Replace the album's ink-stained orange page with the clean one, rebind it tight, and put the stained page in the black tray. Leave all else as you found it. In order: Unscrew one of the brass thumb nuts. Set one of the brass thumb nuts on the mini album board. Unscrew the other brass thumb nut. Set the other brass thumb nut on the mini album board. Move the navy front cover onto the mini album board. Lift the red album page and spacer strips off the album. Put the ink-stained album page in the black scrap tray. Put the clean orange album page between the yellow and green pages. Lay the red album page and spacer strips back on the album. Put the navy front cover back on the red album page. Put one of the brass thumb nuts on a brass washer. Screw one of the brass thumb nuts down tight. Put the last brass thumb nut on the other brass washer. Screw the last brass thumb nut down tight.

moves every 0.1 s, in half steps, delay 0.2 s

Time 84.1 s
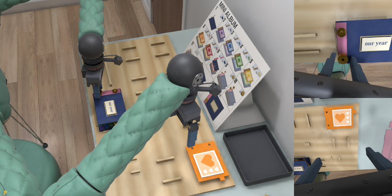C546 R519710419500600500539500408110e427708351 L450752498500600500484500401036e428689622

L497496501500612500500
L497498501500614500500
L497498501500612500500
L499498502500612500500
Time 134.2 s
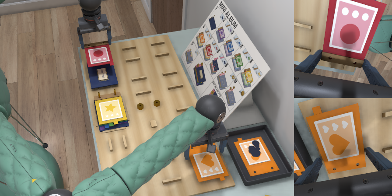C546 R541762435500600500403500477110e439714360 L443746560500600500403500477100e393699675

hold
R499496502
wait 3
R497496501500500500460
R497496501500500500460
R499496502500500500460
R499496502500500500460
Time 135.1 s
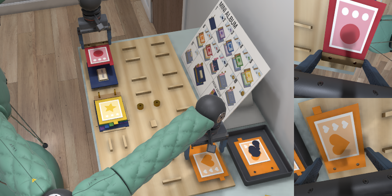C546 R541762435500600500403500478110e439714360 L443746560500600500403500477100e393699675

R497496501500500500490
R497496501498500499490
R497492501498500499490
R496484502
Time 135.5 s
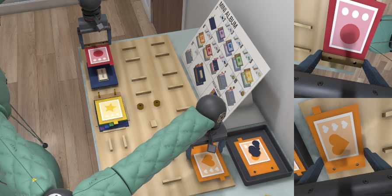C546 R541762435499600500403500478099e439714360 L443746560500600500403500477100e393699675

R496468502
R497448501
R491436507
R477436515
